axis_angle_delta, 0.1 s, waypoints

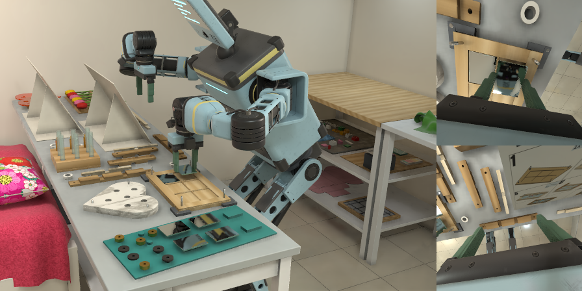R 397 -171 213, 0 0 -100, 0 -100 0, 110. L 383 175 46, 1 0 -100, -100 1 -1, 55. Base. Camera 1070 1692 727, -44 -83 -34, -89 46 3

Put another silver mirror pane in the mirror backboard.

right position: 0.0 0.0 0.0
left position: 0.1 0.1 -1.1; rotation: 0.02 -0.27 0.96 0.1; gripper: 4.5
base: 0.0 0.0 0.0
